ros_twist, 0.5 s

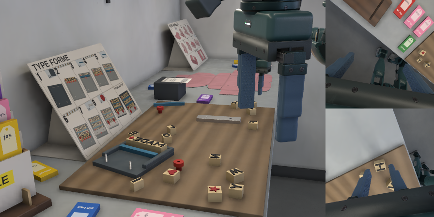R 183 -633 77, 0 0 -100, -87 50 0, 40. L 353 270 289, 0 0 -100, 18 -98 0, 110. Base. Camera 454 699 430, 5 -95 -30, -100 -4 -3

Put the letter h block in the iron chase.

right_twist: {linear: {x: 0.007, y: 0.009, z: -0.064}, angular: {x: 0.00, y: 0.00, z: 0.02}}
right_gripper: {position: 0.040}
left_twist: {linear: {x: 0.000, y: 0.000, z: 0.000}, angular: {x: 0.00, y: 0.00, z: 0.00}}
left_gripper: {position: 0.110}
cmd_vel: {linear: {x: 0.000, y: 0.000}, angular: {z: 0.000}}
